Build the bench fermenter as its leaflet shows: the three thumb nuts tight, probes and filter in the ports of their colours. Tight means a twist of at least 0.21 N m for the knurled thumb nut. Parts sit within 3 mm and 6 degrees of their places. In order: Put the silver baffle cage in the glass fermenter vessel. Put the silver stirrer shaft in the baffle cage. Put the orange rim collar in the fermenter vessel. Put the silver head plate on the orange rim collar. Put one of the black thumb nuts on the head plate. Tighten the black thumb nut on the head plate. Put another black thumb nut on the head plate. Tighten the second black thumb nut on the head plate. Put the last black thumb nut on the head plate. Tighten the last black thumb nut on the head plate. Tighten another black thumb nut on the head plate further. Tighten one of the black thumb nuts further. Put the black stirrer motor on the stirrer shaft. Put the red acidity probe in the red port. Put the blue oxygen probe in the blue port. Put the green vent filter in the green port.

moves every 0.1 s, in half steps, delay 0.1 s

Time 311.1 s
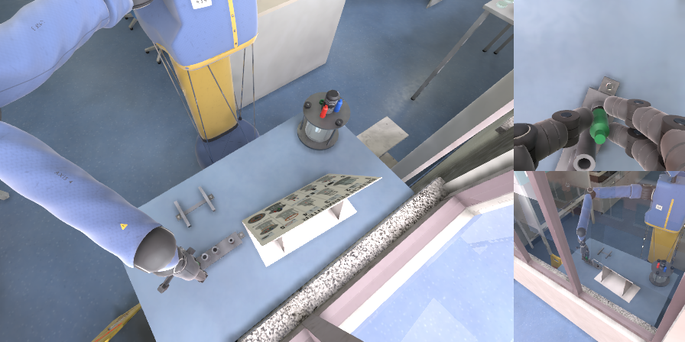C565 R447717261500600500420500559013t500481676i515514677m485518678e369584320

R500492502t500507498i500496499m500494498
R500478502t500506498e504492499
R501458504t500506498i500497499m500492498e500482502
R501430508e491470507
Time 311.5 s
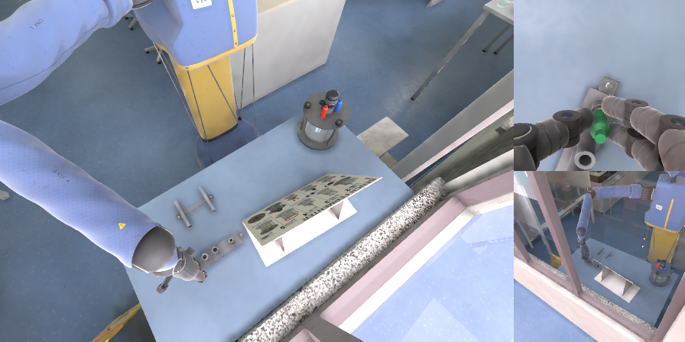C565 R447714261500600500420500559009t500483676i515511677m485518678e369583321

R504410512500502500500e487462510
R512398524500506500500i500499500m500491497
R520400541500510502500
R531408556500516502500
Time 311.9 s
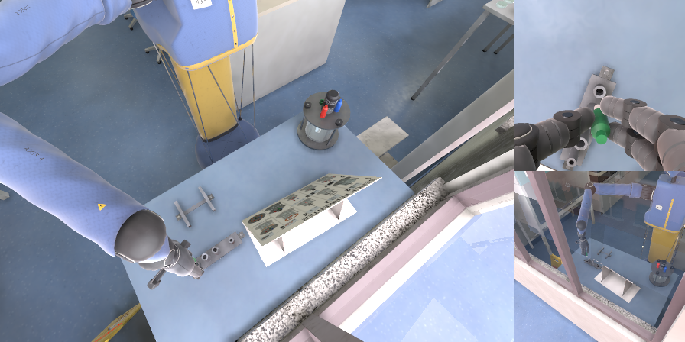C565 R449696264501600499421501562008t500484676i515510676m485518679e365574323

R537416567502520502500
R540424575502520500500
R542430579502522500500e507468505
R545434582502522502500e519444507
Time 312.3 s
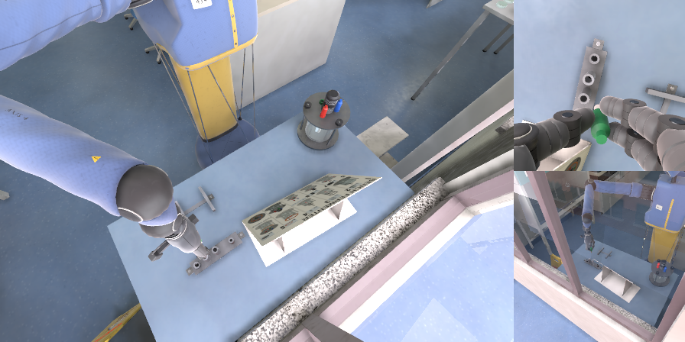C565 R456679278501600498431502572008t500484676i515509676m485518679e362568325

R546438586502524502500e523446507
R548444588502524502500e521458505
R548448590504524499500e528450508
R548450590504526499500e532446509
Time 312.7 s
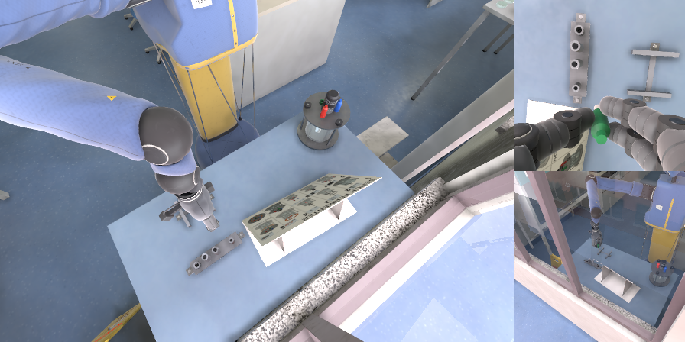C565 R466667296500600499445501583008t500484676i515509676m485518679e365557327

R548452592502526500500
R553454593502526500500e535468503
R552456591502526500500e544448509
R554458591502526502500e546448509
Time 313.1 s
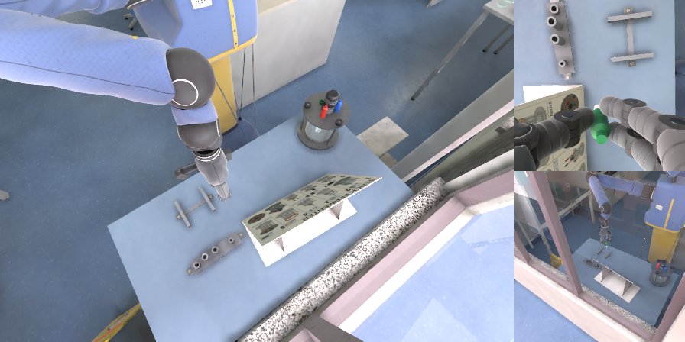C565 R477657314500600499462501592008t500484676i515509676m485518679e372546329

R555460595502526502500e547462505
R557466595504526499500e549474503
R557466593502528500500
R559468592502528500500e557472503
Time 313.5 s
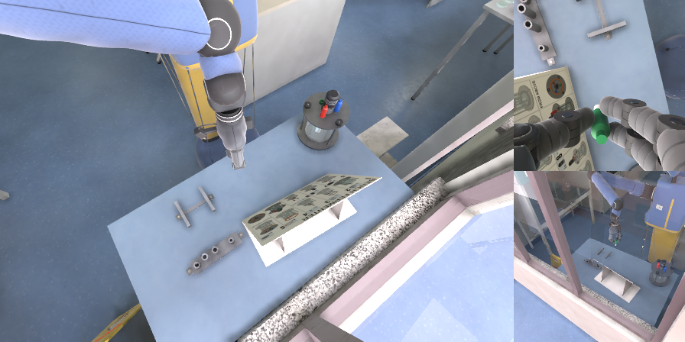C565 R488649333500600499480501598008t500484676i515509676m485518679e383536331

R561470592502526500500e564448519
R561472594502526500500e568446522
R563474594502528500500m500490497e569466514
R566476591502528500500e572480509
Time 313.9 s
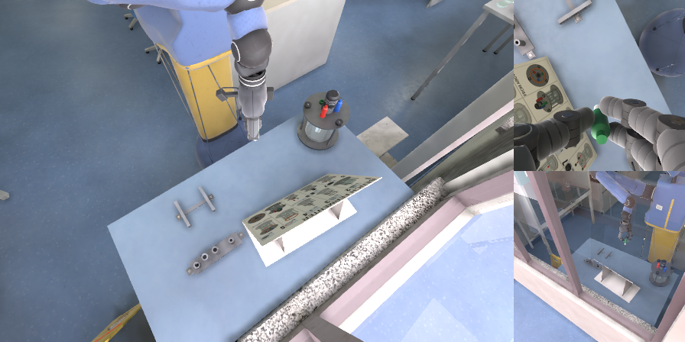C565 R501643352500600498501502600008t500484676i515509676m485518679e398525335

R566480587502528500500e574486509
R568482587502528500500e578488508
R570484588502528500500e582490510
R574488586502528498500e585492515
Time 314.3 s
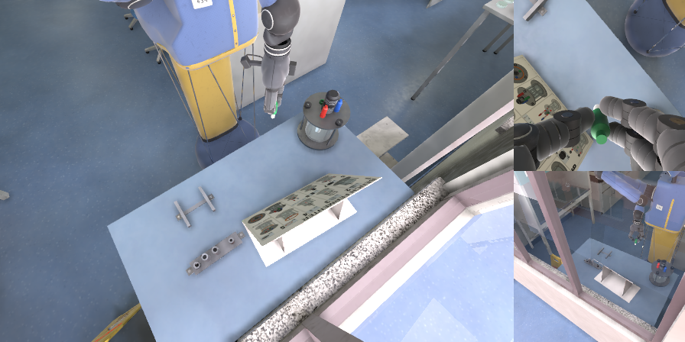C565 R516639371499600499522501598008t500484676i515509676m485518679e416520338

R576492586502528498500e588496517
R575494582502528500500e590500519
R577500579502528500500e594506520
R580504577502526498500e594510522
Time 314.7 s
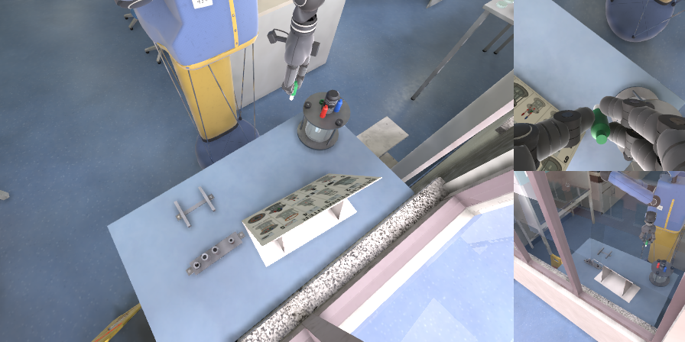C565 R532638388499600499542501591008t500484676i515509676m485518679e437518343

R580510575500526498500e597514526
R582518572500526498500e597522526
R584526570502526500500e597528528
R581536565502526500500e595536526
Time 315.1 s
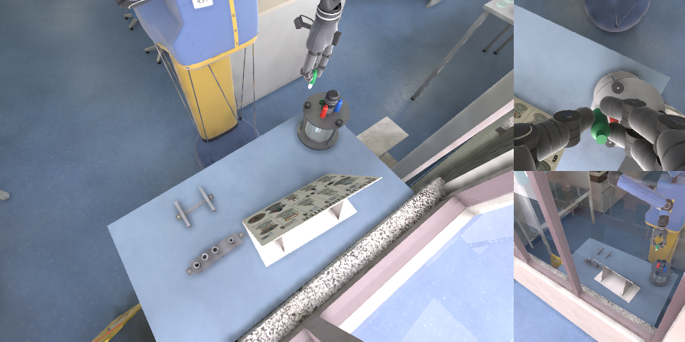C565 R550641403499600499559501581008t500484676i515509676m485518679e459520350

R575550557500524498500e592544522
R564568547500518498500e583554516
R552580537500514498500e572560509
R532582523499510496500t500505499i500499500m500490496e553560500
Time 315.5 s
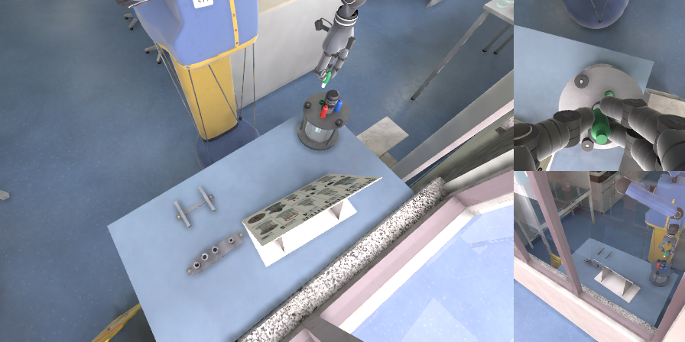C565 R565653414499600500571501570008t500484676i515509676m485518679e480528356

R514572512e533552493
R503556504e516542487
R500538502e509530491
R498518500
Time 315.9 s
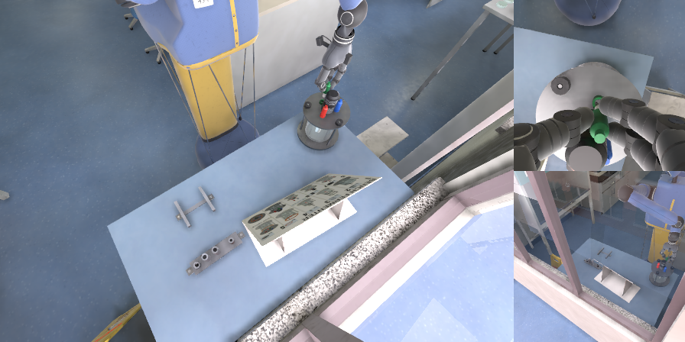C565 R568668416500600499574501568008t500483677i515509676m485517678e489539356

R498506502500500500500
hold
hold
R502502502
R502506502
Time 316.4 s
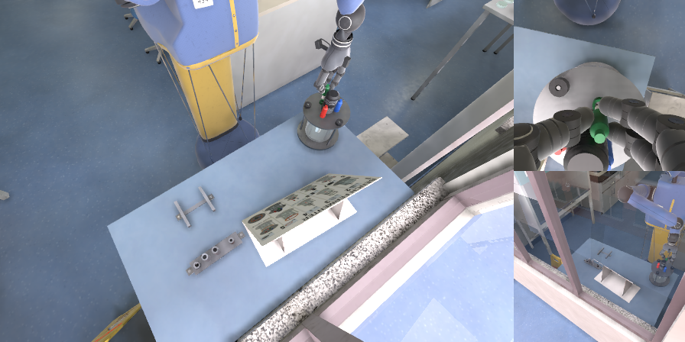C565 R568670416500600499574500568008t500483677i515509676m485517678e490541356

R501510504
R501510504
R501510504
R502510502
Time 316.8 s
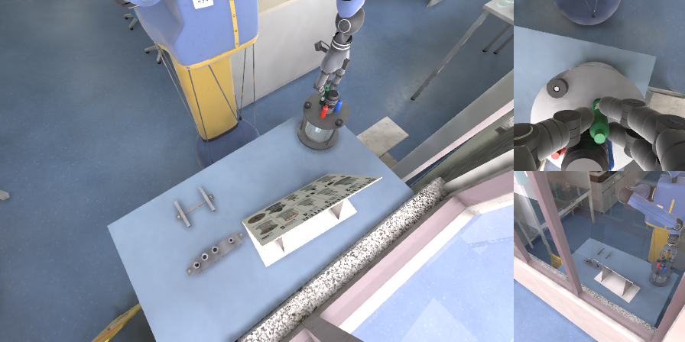C565 R568672416500600500574500568008t500483677i515509676m485517678e491542356

R500512502
R501510504
R501506504
hold
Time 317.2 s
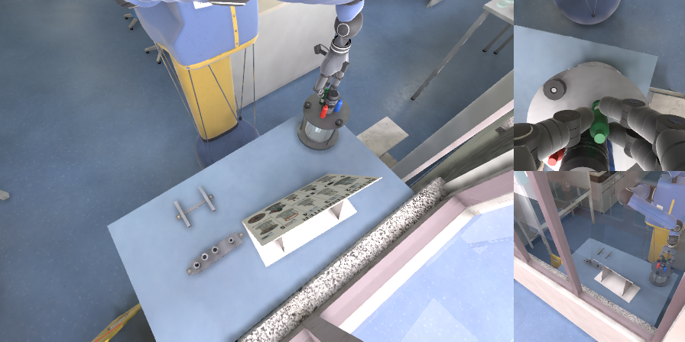C565 R569675416500600499574500568008t500483677i515509676m485517678e491544355

hold
hold
R498506502
R498516502
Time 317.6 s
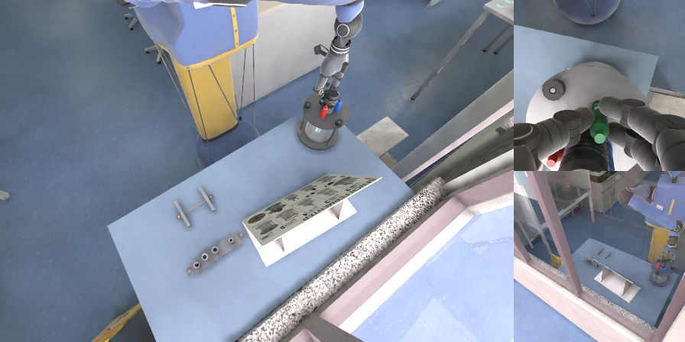C565 R568675416500600499574500568008t500483677i515509676m485517678e492544355

R500518502
R500516502
R500508502
hold
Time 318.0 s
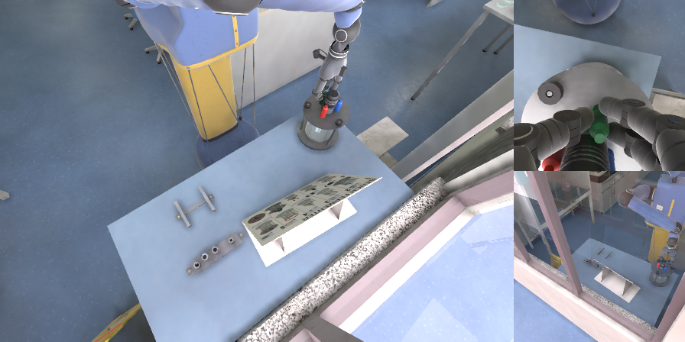C565 R568679415500600500574501568008t500483677i515509676m485517678e493547355

hold
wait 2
Rt500503499m500495498
R501496504t500500499m500499500
Rt500498500i500502500m500501500
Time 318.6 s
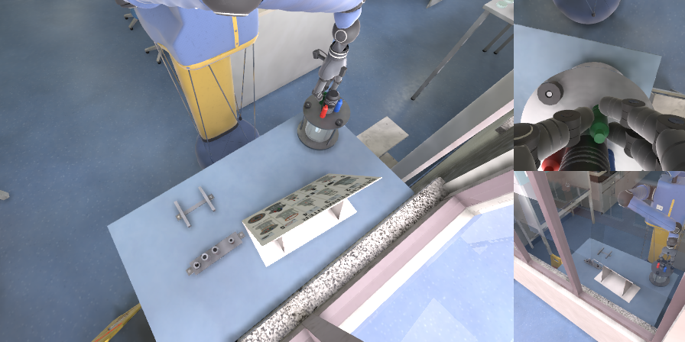C565 R568679415500600499574500568008t500483677i515509676m485517678e493547355

R501494504t500497500i500503500m500503500
R500482502t500496500i500505500m500504500e494488501
R500466502t500493500i500512501m500508500e490476503
R500444502i500512501m500505499e482466503
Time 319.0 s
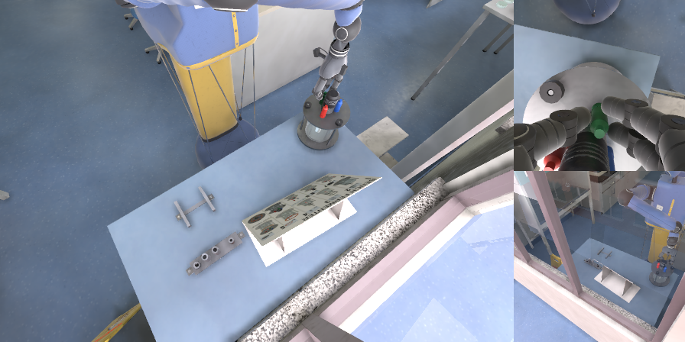C565 R568676415500600499574500568016t500479677i515512676m485521679e492546355

R501426504i500510501e476458504
R501414504t500499500i500505501e475452508
R501412504e473450510
R500412502e474450512
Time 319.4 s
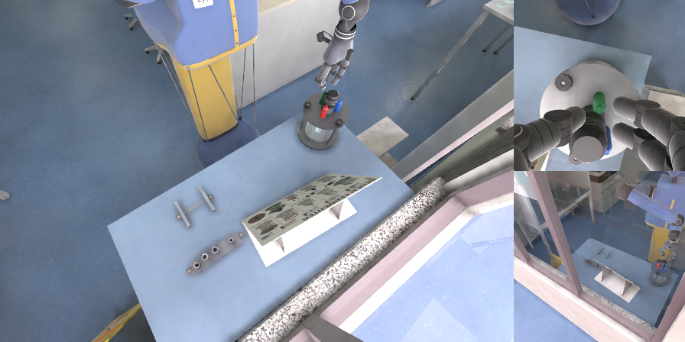C565 R568660416500600499574500568028t500474677i515523677m485525678e487536356

R502412502e474452514
R503414504i500501500e476454514
R501424504e480462513
R500438502e484468513
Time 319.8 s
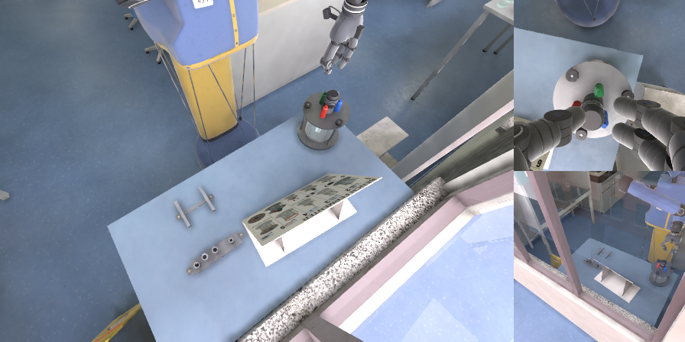C565 R568642415500600500574500568028t500474677i515524678m485525678e481525359

R500456502
R503474504
hold
hold
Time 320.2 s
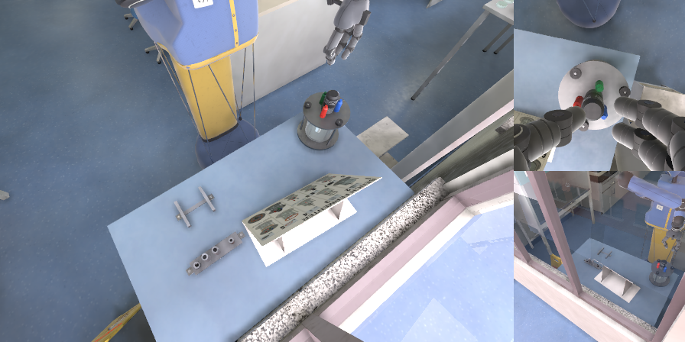C565 R568634416500600500574500568029t500474677i515525678m485525678e478519361

hold
hold
hold
hold
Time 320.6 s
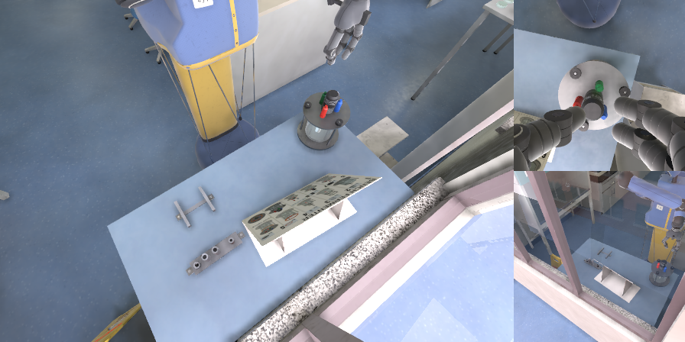C565 R568634416500600500574500568029t500474677i515525678m485525678e478519362

hold
hold
hold
hold
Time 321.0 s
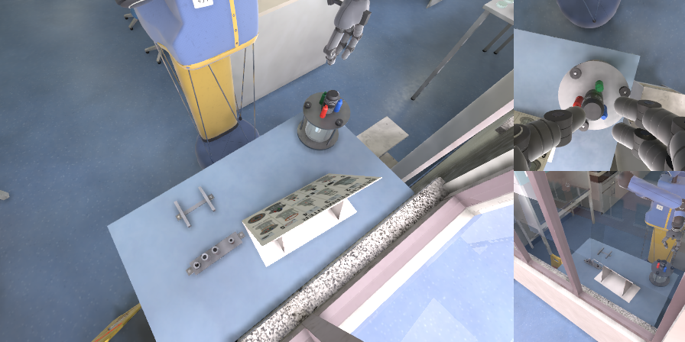C565 R568634415500600500574500568029t500474677i515525678m485525678e478519362

done
